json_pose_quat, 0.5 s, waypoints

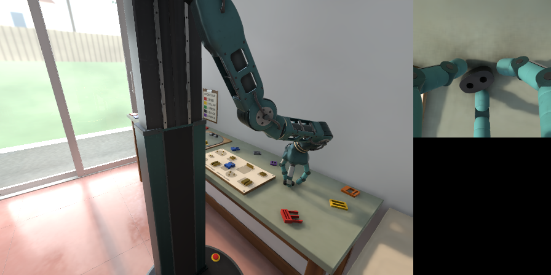R 147 398 17, 0 0 -100, 98 -19 0, 39, tips 0 -28 152, 24 14 152, -24 14 153. Base. Camera 477 -273 463, -76 54 -36, 58 81 0
{"arm": {"position": [0.147, 0.398, 0.017], "rotation": [0.000, 0.771, 0.637, 0.002], "gripper": 0.039, "thumb": [0.000, -0.028, 0.152], "index": [0.024, 0.014, 0.152], "middle": [-0.024, 0.014, 0.153]}, "base": [0.000, 0.000, 0.000]}

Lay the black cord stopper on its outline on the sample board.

{"arm": {"position": [0.147, 0.398, 0.016], "rotation": [0.000, 0.771, 0.637, 0.003], "gripper": 0.014, "thumb": [0.000, -0.020, 0.152], "index": [0.017, 0.010, 0.152], "middle": [-0.016, 0.009, 0.151]}}
